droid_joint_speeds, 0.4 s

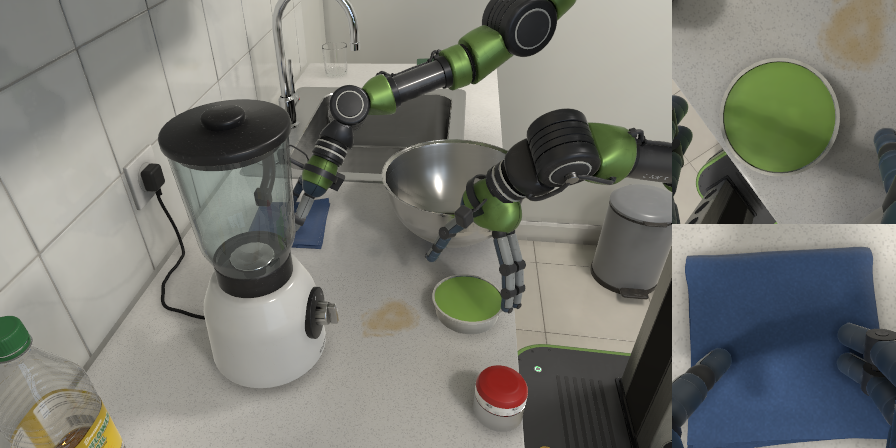R joints -27 42 36 38 -45 80, 724 130 191, 51 1 -86, 11 -99 5, 76, tips 0 -47 146, 12 46 147, -12 46 147. L joints 23 -22 130 28 -75 113, 389 319 241, 18 23 -96, 79 -62 0, 126, tips 0 75 146, 12 -74 146, -12 -74 147. Torso joints 749. Camera 422 945 784, 21 -78 -58, -97 -21 -7

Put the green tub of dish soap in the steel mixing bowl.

[0.00, 0.02, -0.05, 0.02, 0.02, -0.03, 0.40, 0.000, 0.000, -0.003, 0.000, 0.000, 0.000, 0.000, 0.000, 0.000, 0.14, 0.03, -0.17, 0.21, -0.11, -0.44, 0.00, 0.000, 0.000, 0.000, 0.000, 0.000, 0.000, 0.000, 0.000, 0.000, 0.000]
